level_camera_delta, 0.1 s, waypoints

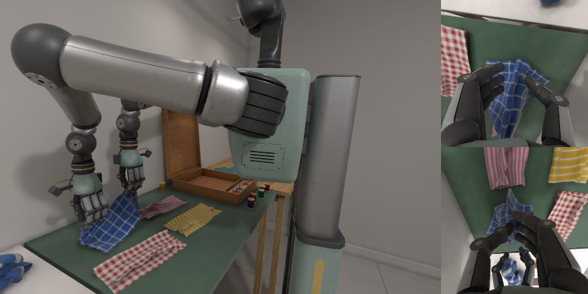R -313 290 738, 0 100 0, 89 0 -45, 0, tips 0 -10 144, 23 5 147, 0 8 147, -23 6 146. L -390 344 612, 3 100 -1, -91 3 41, 34, tips 0 26 145, 23 -26 147, 0 -25 147, -23 -25 147. Base. Camera 437, 1 16 99, 100 -5 0

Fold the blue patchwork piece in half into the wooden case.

R499499500500500500499t500500500i500500499m500497499r500500500 L500520510501505503502t500501500i500499500m500499500r500499500 B500500500
